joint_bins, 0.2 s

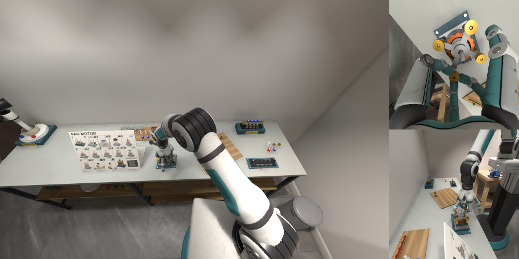R joints -48 52 89 0 39 120, 455 439 973, 0 0 -100, 31 -95 0, 16, tips 0 -16 132, 91 -29 144, 10 13 132, -9 13 132, -89 -29 145. Torso joints 866. Base. Camera 19 200 1808, 64 7 -76, 12 -99 0

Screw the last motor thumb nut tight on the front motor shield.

128 128 128 128 128 128 2 128 128 128 127 129 129 128 128 128 128 128 128 128 128 128 128 128 128 128
